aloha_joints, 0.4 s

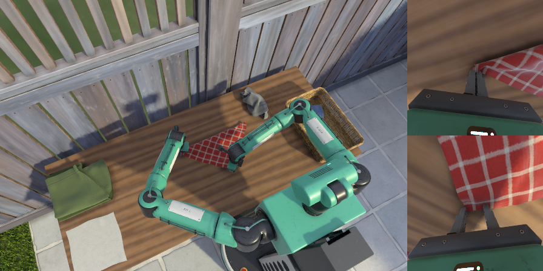R joints 80 8 -106 102 77 -75 56, 436 72 814, -1 0 -100, 66 -75 -1, 36. L joints 80 47 -98 88 83 -74 12, 631 311 826, 0 0 -100, -49 -87 0, 2. Torso joints 635. Base. Camera 34 459 2326, 39 -19 -90, -43 -90 1
[1.389, 0.826, -1.712, 1.533, 1.449, -1.296, 0.215, 0.01, 1.397, 0.139, -1.849, 1.784, 1.341, -1.311, 0.981, 0.33, 0.635, 0.000, 0.000, 0.000]

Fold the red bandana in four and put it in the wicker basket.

[1.389, 0.826, -1.711, 1.531, 1.449, -1.297, 0.214, 0.02, 1.394, 0.145, -1.852, 1.780, 1.338, -1.308, 0.977, 0.19, 0.635, 0.000, 0.000, 0.000]
